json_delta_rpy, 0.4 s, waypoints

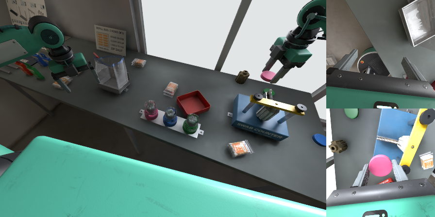R 613 -297 209, 2 -5 -100, -97 -24 0, 54. L 432 444 156, -1 -1 -100, 69 -72 0, 110. Base. Camera 125 19 539, 57 14 -81, 24 -97 0

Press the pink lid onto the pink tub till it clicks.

{"right": {"position": {"x": -33.8, "y": 94.2, "z": -2.4}, "rotation": {"roll": 2.5, "pitch": 0.4, "yaw": 0.4}, "grip": 0.44}, "left": {"position": {"x": 1.2, "y": 7.5, "z": 0.8}, "rotation": {"roll": 0.4, "pitch": -0.3, "yaw": 0.4}}}
